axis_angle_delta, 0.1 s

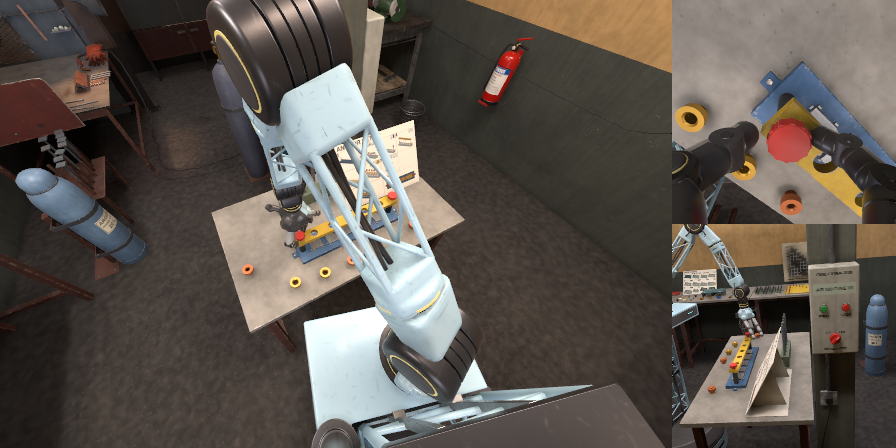R 537 223 131, 0 0 -100, 86 -51 0, 46, tips 0 -35 176, 30 122 159, 0 34 178, -30 122 159. Camera 11 190 929, 57 -12 -82, -20 -98 0

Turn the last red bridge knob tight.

position: 0.0 -0.1 0.1; rotation: 0.00 0.00 1.00 27.0; gripper: 4.6; thumb: 0.0 0.0 -0.1; index: 0.0 0.2 -0.3; middle: 0.0 0.0 0.0; ring: 0.0 0.3 -0.2
